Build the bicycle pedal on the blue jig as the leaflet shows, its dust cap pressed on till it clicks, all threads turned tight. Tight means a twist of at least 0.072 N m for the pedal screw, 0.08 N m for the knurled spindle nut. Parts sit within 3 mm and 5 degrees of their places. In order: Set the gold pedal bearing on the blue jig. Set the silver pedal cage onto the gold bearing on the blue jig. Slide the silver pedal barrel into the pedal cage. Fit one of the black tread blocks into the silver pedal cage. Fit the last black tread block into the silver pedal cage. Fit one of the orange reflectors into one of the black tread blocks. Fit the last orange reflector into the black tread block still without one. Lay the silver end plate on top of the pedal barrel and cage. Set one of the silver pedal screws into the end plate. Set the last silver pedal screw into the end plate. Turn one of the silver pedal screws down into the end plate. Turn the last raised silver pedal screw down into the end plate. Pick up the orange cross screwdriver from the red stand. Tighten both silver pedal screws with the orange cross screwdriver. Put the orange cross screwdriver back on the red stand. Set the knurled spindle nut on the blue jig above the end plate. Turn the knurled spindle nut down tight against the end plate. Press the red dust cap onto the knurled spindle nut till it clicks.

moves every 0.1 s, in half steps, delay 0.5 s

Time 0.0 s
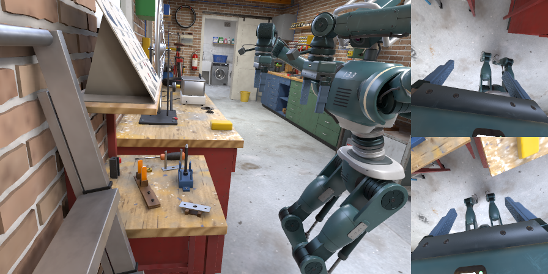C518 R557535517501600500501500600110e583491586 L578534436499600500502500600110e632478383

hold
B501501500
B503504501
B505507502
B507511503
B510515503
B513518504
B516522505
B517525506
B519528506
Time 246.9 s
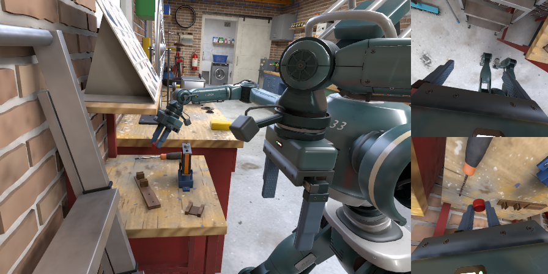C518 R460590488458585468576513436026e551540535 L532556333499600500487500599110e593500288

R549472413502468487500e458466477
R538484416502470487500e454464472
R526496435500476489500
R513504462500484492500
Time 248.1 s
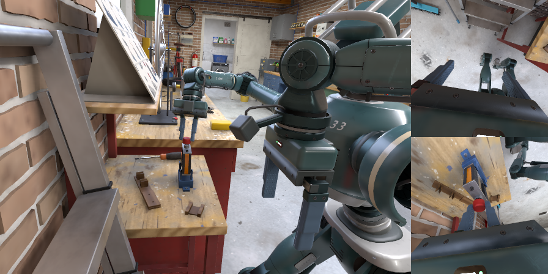C518 R490572454495591458599500488026e544531530 L532556333499600500487500599110e593500288

R500514500
R500514500
hold
hold
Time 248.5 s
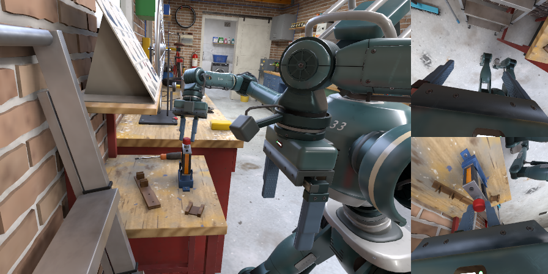C518 R490573454495591458599500488026e545532530 L532556333499600500487500599110e593500288

hold
R499504499
R499510499
R499514499
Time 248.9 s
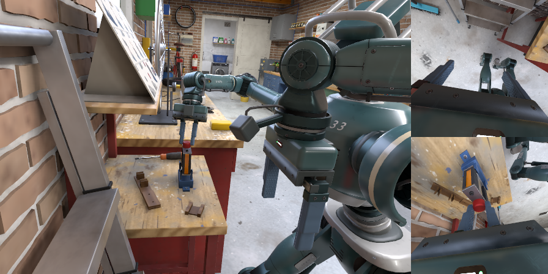C518 R490576454495591458599500488026e545533531 L532556333499600500487500599110e593500288

R497520497501500499500
R499524496
R499528496
hold
hold
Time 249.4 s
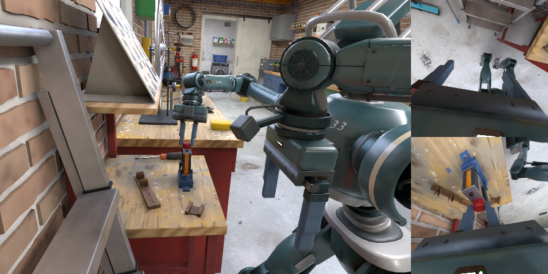C518 R490576454495590458599500488026e545533531 L533556333499600500487500599110e593500288

R500522497
R499516499
R499510499
R500506500
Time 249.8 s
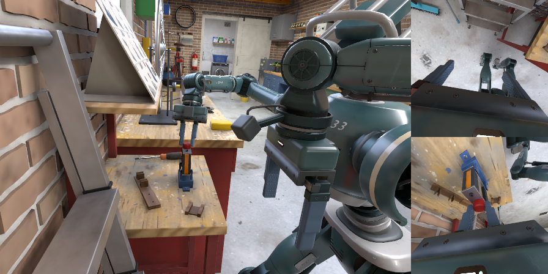C518 R490577454495590458599500488026e544533531 L533556333499600500487500599110e593500288

hold
hold
hold
R500504500
R500502500
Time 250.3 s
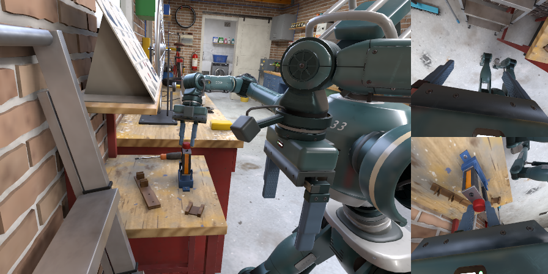C518 R490577454495590458599500488026e544533531 L533556333499600500487499599110e593500288

R499500501
R499498501
hold
hold
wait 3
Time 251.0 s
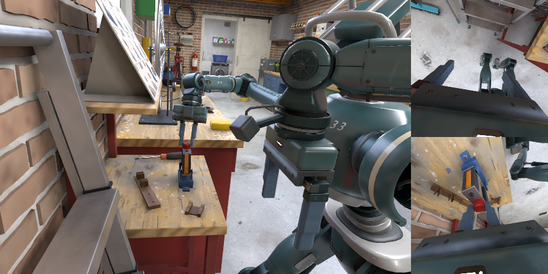C518 R490577454495591458599499488026e544533530 L532556333499600500487500599110e593500288

R500498500499500501513
hold
hold
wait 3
R501488501
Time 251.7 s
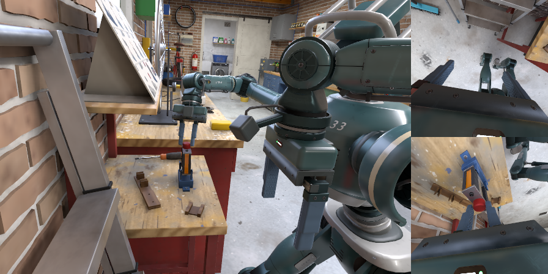C518 R490576454495590458599500488033e544533530 L532556333499600500487500599110e593500288

R501476501
R506472503
R513474504
R535476513
R559480523
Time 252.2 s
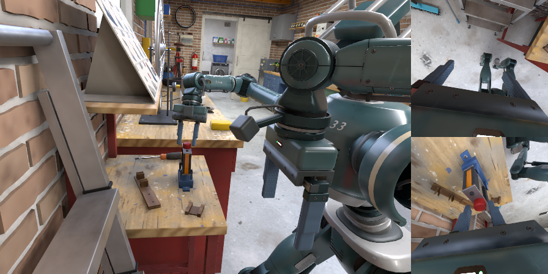C518 R490576454495590458599500488039e544533531 L532556333499600500487500599110e593500288

R573480529
R576482529
R558486522
R535492513
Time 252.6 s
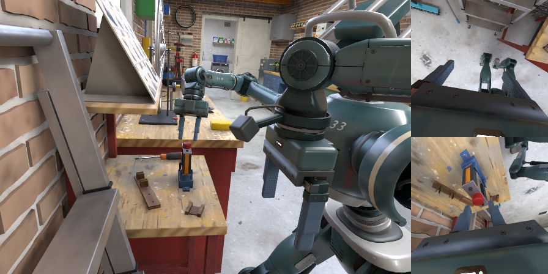C518 R491571454495590458599500488039e545532531 L532556333499600500487500599110e593500288

R514496506
hold
R500500500
hold
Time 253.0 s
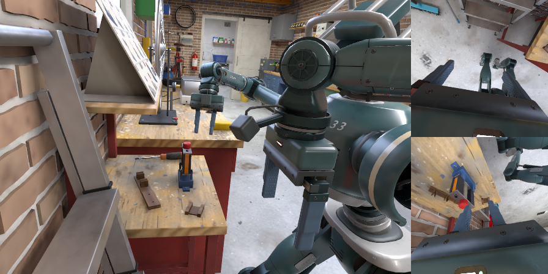C518 R505566460494590458599500488039e557537537 L532556333499600500487500599110e593500288

R500500500503498500503
R489504500508496500500
R475508500514492500500
R453518501527484502500e445456472
R435522502538478502500
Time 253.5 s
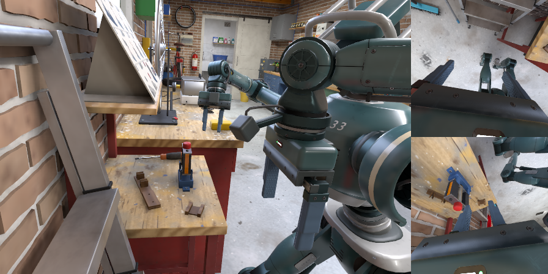C518 R510565462495590458599500488039e560539538 L532556333499600500487500599110e593500288

R426522502542476501500
R429524502541476499500
R449520502533480499500
R470514501521488499500
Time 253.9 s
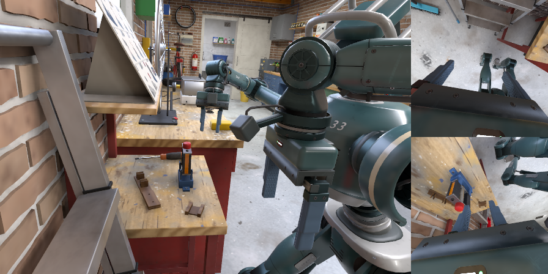C518 R508566462496593463600501491042e556537537 L532556333499600500487500599110e593500288

R487506501511494500500
hold
hold
R500512500
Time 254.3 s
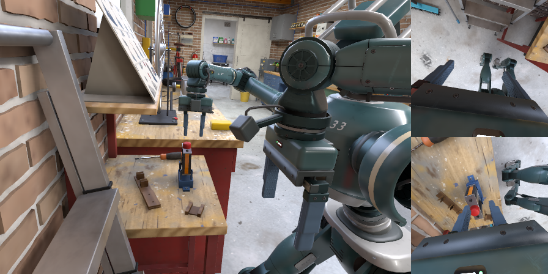C518 R493571462500600490600501509042e540526526 L532556333499600500487500599110e593500288

R500524500497502500500
R500536500
R500540500
R500540500
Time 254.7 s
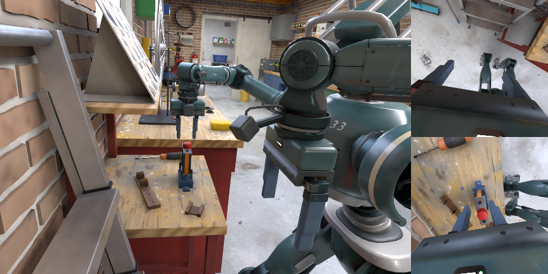C518 R489573463501600501599499515042e534524521 L532556333499600500487500599110e593500288

R500532500
R500518500
hold
hold
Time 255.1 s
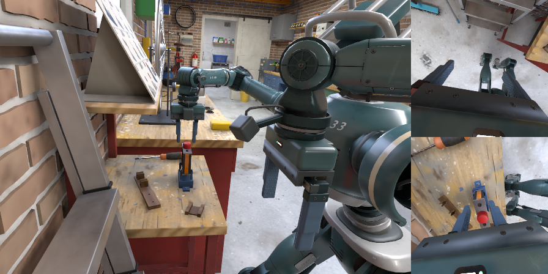C518 R489577463501600500599499514042e534526522 L532556333499600500487500599110e593500288

R500498500500500500482
hold
R500500500
hold
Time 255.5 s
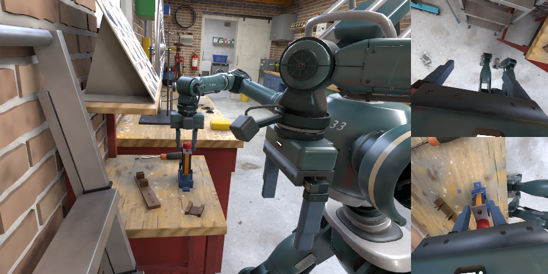C518 R489584463501600500599499514042e534528522 L532556333499600500487500599110e593500288

hold
hold
R500500500500500500495
hold
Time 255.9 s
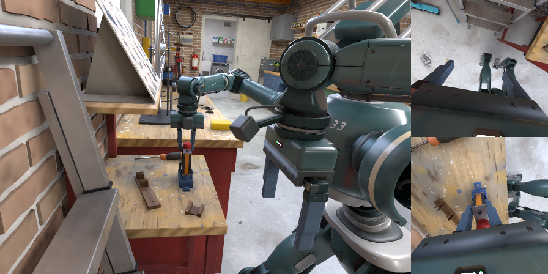C518 R489584463501600500599499514028e534528522 L532556333499600500487500599110e593500288

hold
hold
hold
R500500500500500500514
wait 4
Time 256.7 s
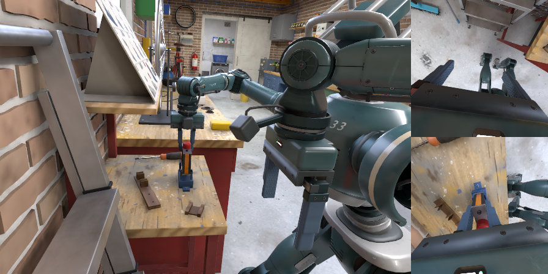C518 R489584463501600500599499514028e534528522 L532556333499600500487500599110e593500288

hold
R500488500
R500474500
R500456500e504478496
R501446501
R506454503
